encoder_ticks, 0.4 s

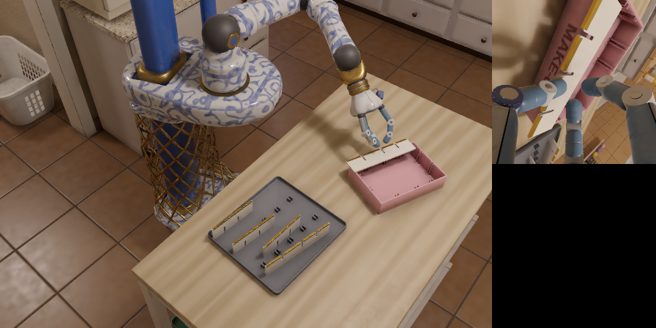R joints -69 90 -86 126 114 46 -23, 568 -49 84, 58 -41 -71, 50 -51 70, 17, tips 0 -17 145, 15 9 145, -13 8 145. Torso joints 573. Base. Camera 641 -1093 1085, -29 61 -74, 91 40 -2
1260,3072,1069,3478,3341,2569,1783,17,0,-17,145,15,9,145,-13,8,145,573,0,0,2048

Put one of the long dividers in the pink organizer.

1130,3199,1129,3529,3443,2401,1838,25,0,-20,147,18,10,147,-18,10,146,573,0,0,2048
